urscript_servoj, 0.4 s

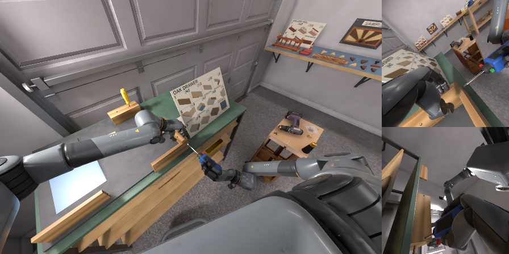R joints 9 66 -69 85 -148 -80 129, 359 -191 40, 90 43 7, -39 75 54, 35, tips 4 19 122, 25 66 124, 6 75 125, -14 66 121. L joints 65 39 -80 102 64 -35 12, 525 -100 100, 2 -10 -99, -34 93 -10, 32, tips 17 -23 123, 26 -70 125, 6 -73 125, -15 -70 121. Torso joints 723. Base. Camera 118 -26 635, 63 -22 -75, -33 -94 0
servoj([0.1572, 1.1580, -1.2031, 1.4865, -2.5841, -1.4021, 2.2481]) # right
rq_move(161) # right
set_thumb([0.004, 0.019, 0.122]) # right
set_index([0.025, 0.066, 0.124]) # right
set_middle([0.006, 0.075, 0.125]) # right
set_ring([-0.014, 0.066, 0.121]) # right
servoj([1.1366, 0.6764, -1.3995, 1.7793, 1.1232, -0.6175, 0.2047]) # left
rq_move(170) # left
set_thumb([0.017, -0.023, 0.123]) # left
set_index([0.026, -0.070, 0.125]) # left
set_middle([0.006, -0.073, 0.125]) # left
set_ring([-0.015, -0.070, 0.121]) # left
set_torso([0.723])
set_base([0.000, 0.000, 0.0000])

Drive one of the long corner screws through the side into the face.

servoj([0.1451, 1.1731, -1.2058, 1.4956, -2.5800, -1.4135, 2.2412]) # right
rq_move(201) # right
set_thumb([0.017, 0.064, 0.104]) # right
set_index([0.024, 0.043, 0.115]) # right
set_middle([0.006, 0.059, 0.120]) # right
set_ring([-0.013, 0.060, 0.119]) # right
servoj([1.1347, 0.6477, -1.4323, 1.7267, 1.1877, -0.6432, 0.1677]) # left
rq_move(179) # left
set_middle([0.006, -0.066, 0.128]) # left
set_ring([-0.015, -0.071, 0.121]) # left
set_torso([0.721])
set_base([0.000, 0.000, 0.0003])
